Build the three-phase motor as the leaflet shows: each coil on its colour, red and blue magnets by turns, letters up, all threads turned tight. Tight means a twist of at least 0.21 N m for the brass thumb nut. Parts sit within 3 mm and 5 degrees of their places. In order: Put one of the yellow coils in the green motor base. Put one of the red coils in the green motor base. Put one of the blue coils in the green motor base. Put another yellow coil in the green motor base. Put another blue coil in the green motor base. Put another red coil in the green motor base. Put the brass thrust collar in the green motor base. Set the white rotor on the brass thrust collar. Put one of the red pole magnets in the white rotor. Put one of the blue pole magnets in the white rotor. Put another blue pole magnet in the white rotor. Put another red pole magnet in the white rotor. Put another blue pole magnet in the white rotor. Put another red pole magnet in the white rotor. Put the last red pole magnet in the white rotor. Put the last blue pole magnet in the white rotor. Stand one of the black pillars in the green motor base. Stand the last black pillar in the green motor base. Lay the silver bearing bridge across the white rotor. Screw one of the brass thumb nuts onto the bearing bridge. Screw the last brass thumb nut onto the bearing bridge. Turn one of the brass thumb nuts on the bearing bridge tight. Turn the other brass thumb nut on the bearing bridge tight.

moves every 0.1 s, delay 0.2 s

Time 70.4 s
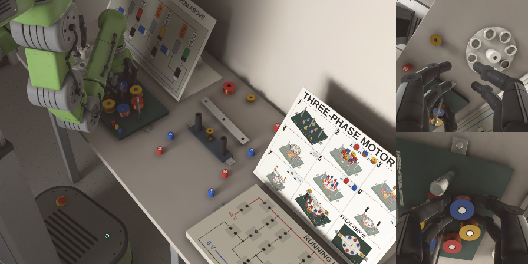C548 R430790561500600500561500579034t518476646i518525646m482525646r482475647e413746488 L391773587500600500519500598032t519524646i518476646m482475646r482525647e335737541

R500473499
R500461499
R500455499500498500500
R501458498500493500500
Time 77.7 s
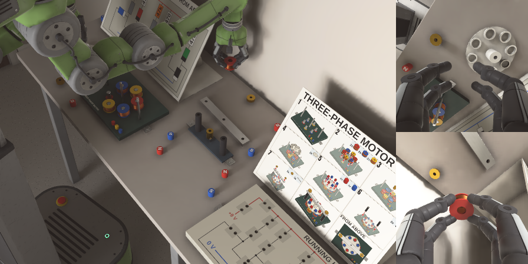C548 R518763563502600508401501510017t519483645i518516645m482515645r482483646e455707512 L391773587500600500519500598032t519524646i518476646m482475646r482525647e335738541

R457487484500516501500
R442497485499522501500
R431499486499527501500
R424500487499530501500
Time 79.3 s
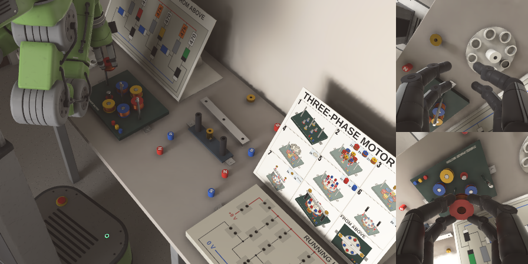C548 R423758553511599502481501598017t519483645i518516645m482515645r482483646e410724480 L391773587500600500519500598032t519524646i518476646m482475646r482525647e335738541

R497540498501501502500e500518493
R498528499501501501500e500511495 Le500499500
R499516500
R500506500i501481492m501483493r501521491
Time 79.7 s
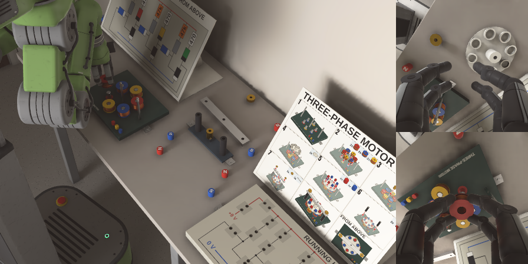C548 R420777553508600500486501599017t519483645i518516645m482516646r482483646e410732478 L391773587500600500519500598032t519524646i518476646m482475646r482525647e335737541

R500502499
hold
hold
Ri501480492m501483493r501521491
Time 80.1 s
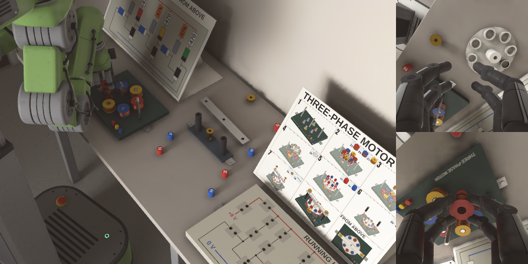C548 R420781553508600501487500599017t519483645i518516645m482516646r482483646e410734477 L391773587500600500519500598032t519524646i518476646m482475646r482525647e335737541

Ri501480492m501483493r501521491
Ri501480491m501483492r501521490
R500500499i501480491m501483492r501521490
Ri501480491m501483493r501521491
Ri501480491m501483493r501520491
Ri501480491m501483493r501520491
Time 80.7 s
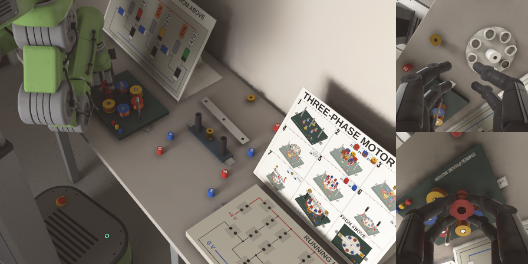C548 R420781553508600501487500599017t519483645i518516645m482516645r482484646e410734477 L391773587500600500519500598032t519524646i518476646m482475646r482525647e335737541

Ri501480491m501483493r501520491
R500501499500500501500i501480491m501483493r501520491
R500504500499500502500i501480491m501483493r501520491
R500505500499500502500i501480491m501483493r501520491
R500505500i501480491m501483493r501520491
R500504500i501480491m501483493r501520491
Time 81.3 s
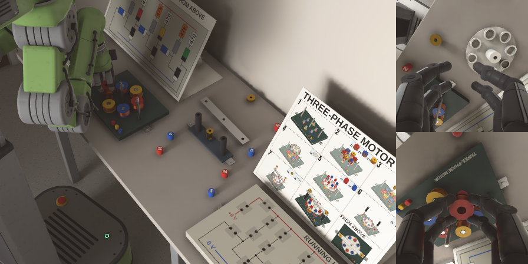C548 R420782553506600500487500599017t519483645i518516645m482516645r482484646e410735477 L391773587500600500519500598032t519524646i518476646m482475646r482525647e335737541

R499504500i501480491m501483493r501520491
R499507499i501480491m501483493r501520491
R499513499i501480491m502483493r501520491
R499514499i501480491m502483493r502520491
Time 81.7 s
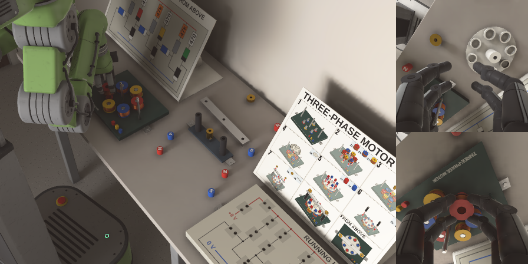C548 R420784553505600500487501599017t519483645i518516645m482516645r482484646e410735477 L391773587500600500519500598032t519524646i518476646m482475646r482525647e335737541

R499510499i502480491m502483493r502520491
R499505499i502480491m502483493r502520491
Ri502480491m502483493r502520491
Ri502480491m502483493r502520491
